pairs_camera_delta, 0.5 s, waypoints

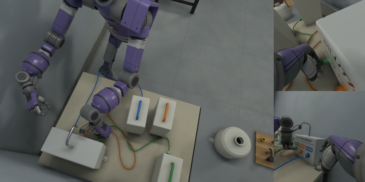R -473 114 952, 56 66 50, 10 54 -84, 12, tips 18 28 106, 18 66 107, 7 43 74, -10 40 66. L -208 256 992, -40 50 77, -89 -40 -20, 0, tips 17 -36 106, 19 -54 108, 6 -43 71, -10 -40 64. Base. Camera 1840, 5 -41 -91

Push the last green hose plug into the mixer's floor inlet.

R: position x=+0 y=+0 z=+0 grip=+1 thumb thumb_x=+0 thumb_y=+0 thumb_z=+0 index index_x=+0 index_y=-1 index_z=+0 middle middle_x=+0 middle_y=+0 middle_z=+0 ring ring_x=+0 ring_y=+0 ring_z=+0 | L: position x=-3 y=+6 z=-5 rotation rx=+1.2 ry=+0.6 rz=-0.3 thumb thumb_x=+4 thumb_y=-27 thumb_z=-18 index index_x=+6 index_y=+25 index_z=-20 middle middle_x=+0 middle_y=+0 middle_z=-6 ring ring_x=+0 ring_y=+0 ring_z=-6 | base forward=+0 left=+0 turn_left=+0.0
